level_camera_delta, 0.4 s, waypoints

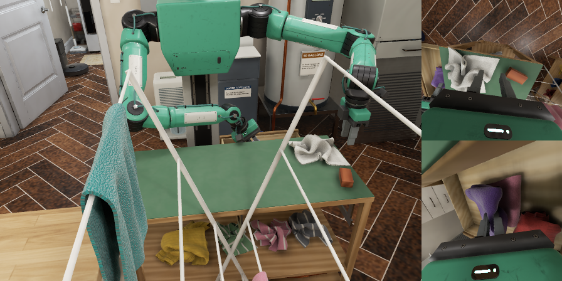R 172 778 1193, 58 82 4, -81 58 -8, 10. L 425 584 941, 0 100 5, 8 5 -100, 38. Base. Camera 1531, -2 53 85, 100 4 0

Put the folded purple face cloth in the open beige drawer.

R492512499499500514495 L500500500 B500500500
